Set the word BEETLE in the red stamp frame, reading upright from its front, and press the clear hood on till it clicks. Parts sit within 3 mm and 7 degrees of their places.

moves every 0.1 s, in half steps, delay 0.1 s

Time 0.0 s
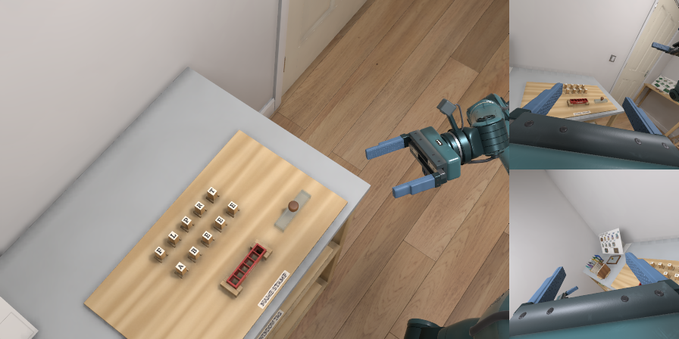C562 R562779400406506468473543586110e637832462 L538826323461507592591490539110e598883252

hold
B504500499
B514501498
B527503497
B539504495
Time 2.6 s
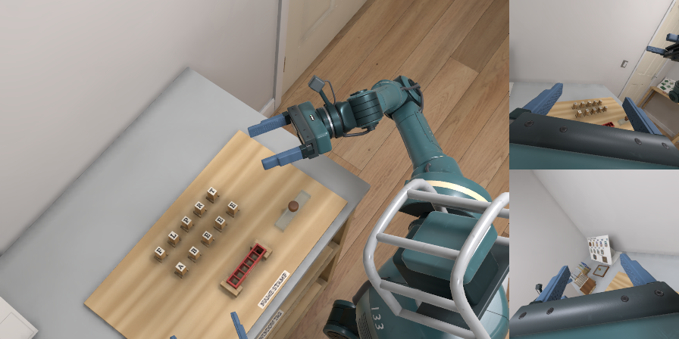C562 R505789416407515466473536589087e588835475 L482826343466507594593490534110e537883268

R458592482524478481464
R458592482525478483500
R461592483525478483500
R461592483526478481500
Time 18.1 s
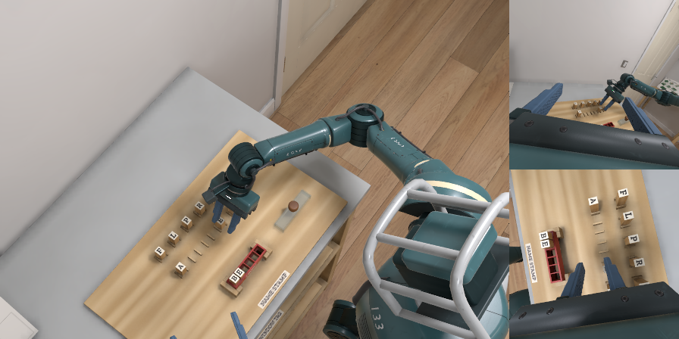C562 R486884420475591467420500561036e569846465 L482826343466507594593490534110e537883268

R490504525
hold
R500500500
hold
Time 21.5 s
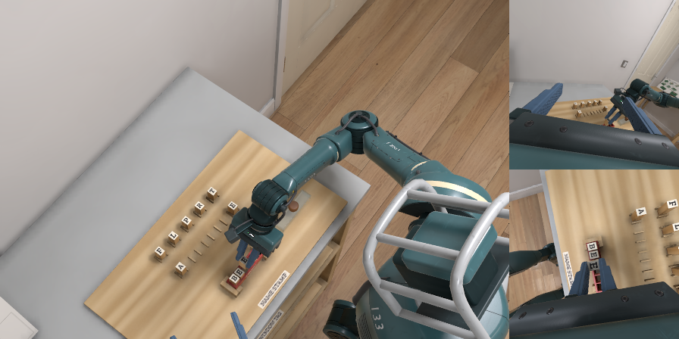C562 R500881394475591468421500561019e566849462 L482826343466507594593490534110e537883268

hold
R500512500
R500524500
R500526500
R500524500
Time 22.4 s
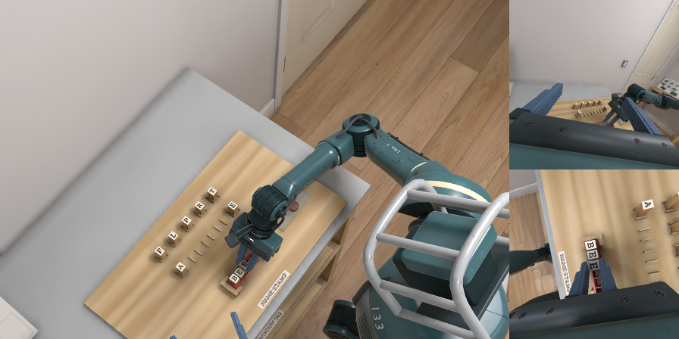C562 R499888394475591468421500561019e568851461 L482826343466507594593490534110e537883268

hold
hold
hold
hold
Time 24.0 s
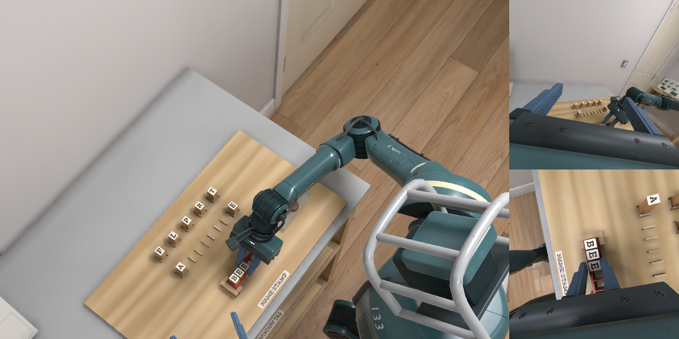C562 R500892394475591468421500561029e569853461 L482826343466507594593490534110e537883268

hold
hold
hold
R500474500
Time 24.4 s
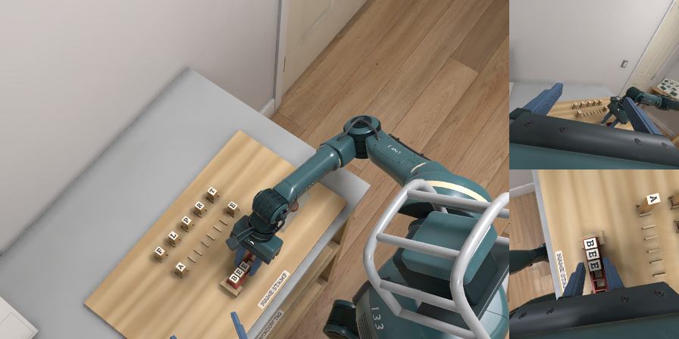C562 R500892394475591467421500561033e569853461 L482826343466507594593490534110e537883268

R497450505500500500503
R487458530
R476482558
R468492576
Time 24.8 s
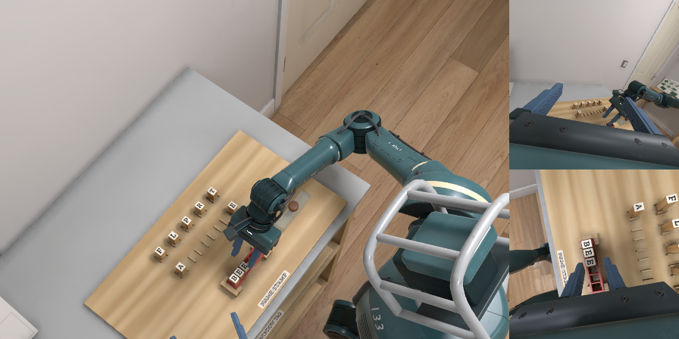C562 R498884399475591468421500561036e568850462 L482826342466507594593490534110e537883268

R466494585
R464496587498500500500
R464500587
R465502589
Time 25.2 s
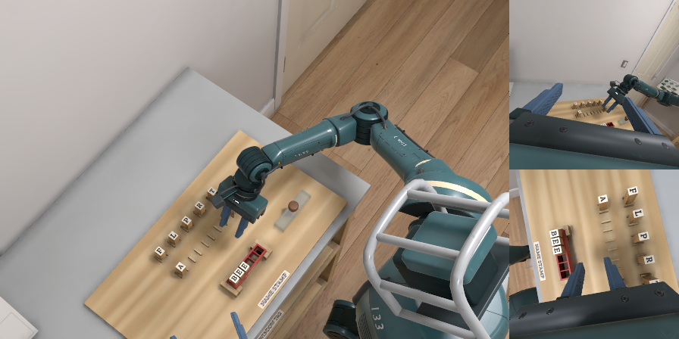C562 R490883417475591466421500561036e571846466 L482826343466507594593490534110e537883268

R464504587
R465506583
R468506576
R477506562
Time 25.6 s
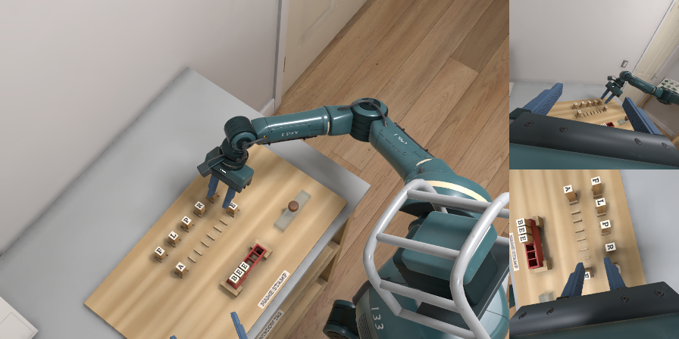C562 R483884436475591466421500561036e570843467 L482826343466507594593490534110e537883268

R482506544
R489502523
hold
hold
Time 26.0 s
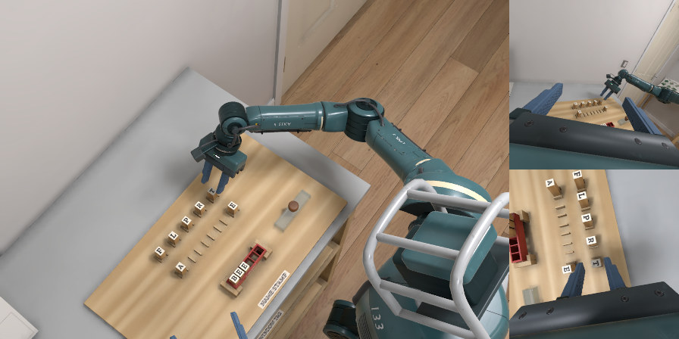C562 R479885444474591466421500561036e568842466 L482826343466507594593490534110e537883268

hold
hold
hold
R500502500
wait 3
R500524500500500500497
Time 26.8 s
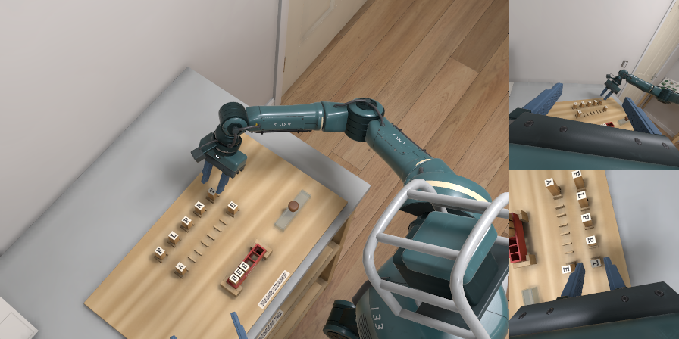C562 R479885444474591467421500561036e568842466 L482826343466507594593490534110e537883268

R498546500
R499546502500500500497
R500528502
R502514500
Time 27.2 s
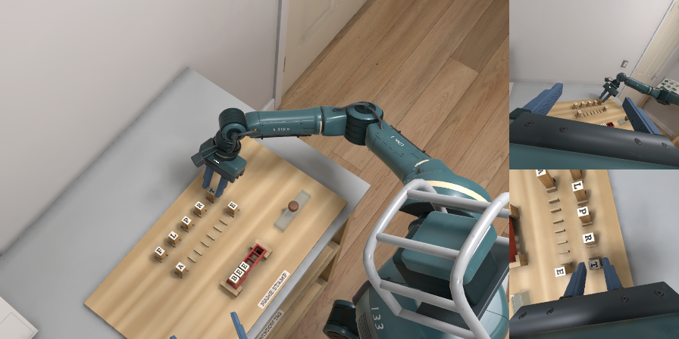C562 R479892445474591466421500561030e568845465 L482826343466507594593490534110e537883268

hold
hold
R498498500500500500470
hold
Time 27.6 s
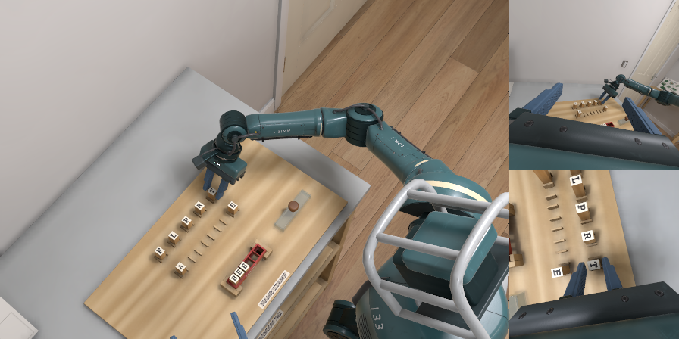C562 R479894444474591467421500561030e568845465 L482826343466507594593490534110e537883268

R500500500
hold
hold
hold
R500474500
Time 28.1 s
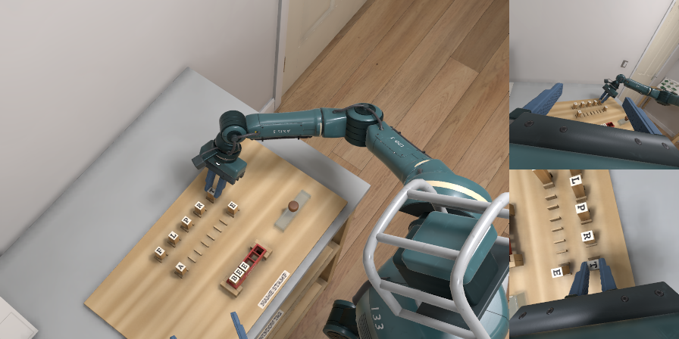C562 R479894445474591467421500561019e568845465 L482826343466507594593490534110e537883268

R501448498
R507438486
R516444467
R528464441
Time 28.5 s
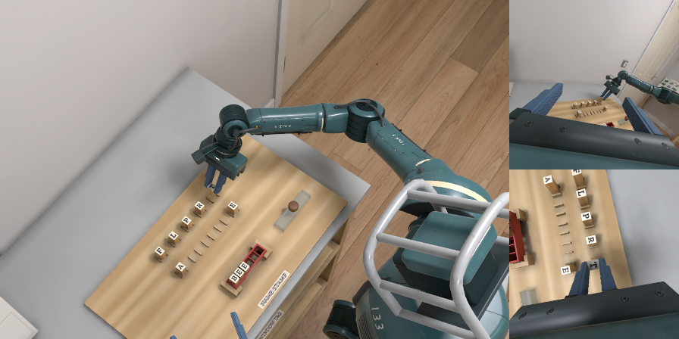C562 R480885443474591467421500561019e568842466 L482826343466507594593490534110e537883268

R540488422
R544500414
R544500412
R544500412
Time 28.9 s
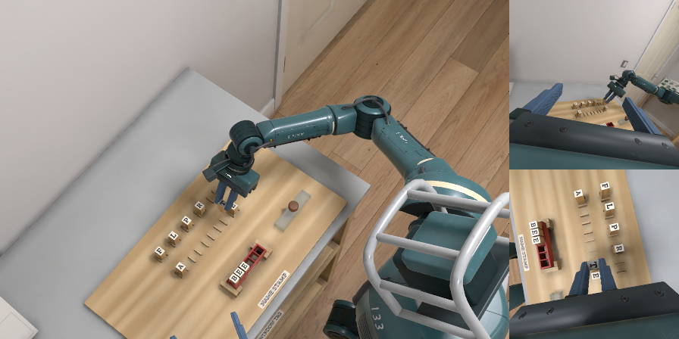C562 R488880427474591467421499561019e572843468 L482826343466507594593490534110e537883268

R546502412
R543504417
R538504422e495524487
R531504436
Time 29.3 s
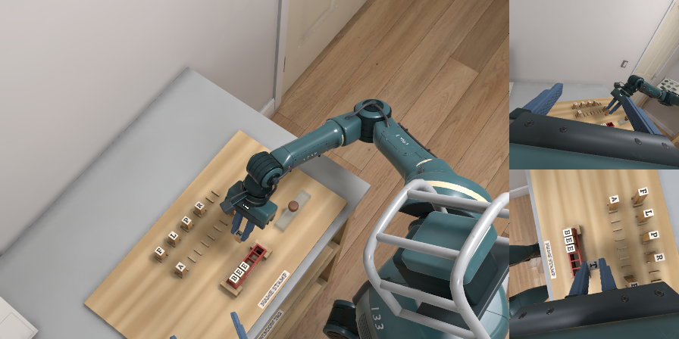C562 R497881408474591467421500561019e573845467 L482826343466507594593490534110e537883268

R524504455
R513502476
R504500493498500500500
R500500500
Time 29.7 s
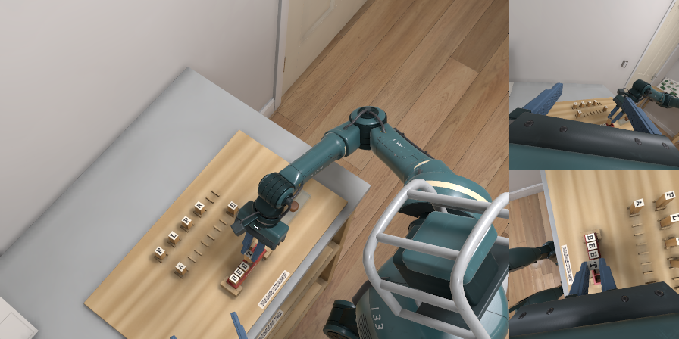C562 R503881398474591467421500561019e571849464 L482826343466507594593490534110e537883268

hold
R498502500
R498512500
R498522500
